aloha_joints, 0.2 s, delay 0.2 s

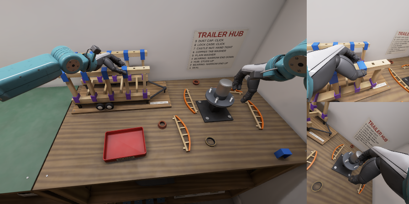R joints 53 47 -28 117 47 -99 38, 501 -282 241, 0 0 -100, 100 0 0, 50, tips 15 14 124, 21 79 126, 4 79 125. L joints 80 47 -78 87 70 -32 72, 640 162 230, 17 -72 -68, -98 -20 -3, 24, tips 19 -25 124, 22 -63 126, 5 -64 125. Torso joints 363. Base. Head 3 46. Camera 128 4 561, 70 4 -72, 5 -100 0
[1.399, 0.823, -1.365, 1.512, 1.221, -0.566, 1.251, 0.25, 0.019, -0.025, 0.124, 0.022, -0.063, 0.126, 0.005, -0.064, 0.125, 0.919, 0.818, -0.481, 2.040, 0.814, -1.729, 0.669, 0.52, 0.015, 0.014, 0.124, 0.021, 0.079, 0.126, 0.004, 0.079, 0.125, 0.363, 0.000, 0.000, 0.000, 0.051, 0.800]

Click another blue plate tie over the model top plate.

[1.367, 0.802, -1.380, 1.480, 1.207, -0.549, 1.244, 0.10, 0.023, -0.075, 0.096, 0.019, -0.027, 0.106, 0.005, -0.048, 0.117, 0.927, 0.811, -0.486, 2.026, 0.812, -1.729, 0.663, 0.52, 0.015, 0.014, 0.124, 0.021, 0.079, 0.126, 0.005, 0.079, 0.125, 0.362, 0.000, 0.000, 0.000, 0.051, 0.800]
